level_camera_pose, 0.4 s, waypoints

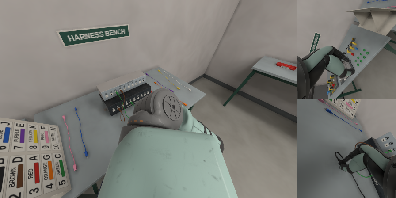R -72 598 330, 1 100 2, -96 0 27, 1, tips 14 29 105, 15 48 106, 5 37 53. L -529 290 -345, -19 97 -16, 63 0 -78, 15, tips 13 -20 104, 13 -59 105, 5 -36 62. Base. Head -83 45. Camera 643, 2 71 70, 100 -3 0
R482650333501600502404500527001t500500500i500500500m500500500 L368573164481597484563500422015t500500500i500500500m500500500 B500500500 E500500

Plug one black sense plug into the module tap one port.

R463649309500600500402500481000t501514495i502484494 Lt500501501m500499500
